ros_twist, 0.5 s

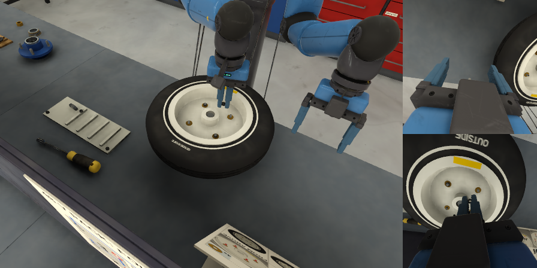R 408 173 156, 0 0 -100, -39 92 0, 9. L 415 421 183, 25 0 -97, 0 -100 0, 94. Base. Camera 881 382 638, -55 -32 -77, -53 85 3

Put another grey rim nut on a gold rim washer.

right_twist: {linear: {x: -0.017, y: 0.038, z: -0.027}, angular: {x: 0.00, y: -0.01, z: 0.36}}
right_gripper: {position: 0.000}
left_twist: {linear: {x: 0.000, y: 0.000, z: 0.000}, angular: {x: 0.00, y: 0.00, z: 0.00}}
left_gripper: {position: 0.094}
cmd_vel: {linear: {x: 0.000, y: 0.000}, angular: {z: 0.000}}
